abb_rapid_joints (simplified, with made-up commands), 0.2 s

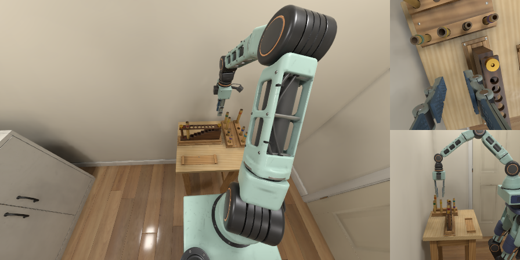R joints 18 38 18 90 -14 54 -84, 571 -52 214, 1 0 -100, -100 3 -1, 33. Torso joints 411. Base. Camera -5 131 761, 62 -4 -78, -6 -100 0
MoveAbsJ [18.4,37.5,18.5,90.4,-13.9,53.9,-83.7], v10, fine, tool0;
g_MoveTo 32.7;
Set_torso [410.8];
Set_base [0.0,0.0,0.0];

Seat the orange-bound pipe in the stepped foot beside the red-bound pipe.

MoveAbsJ [22.0,40.9,17.9,85.1,-14.4,55.6,-88.5], v300, fine, tool0;
Set_base [0.0,0.1,0.0];
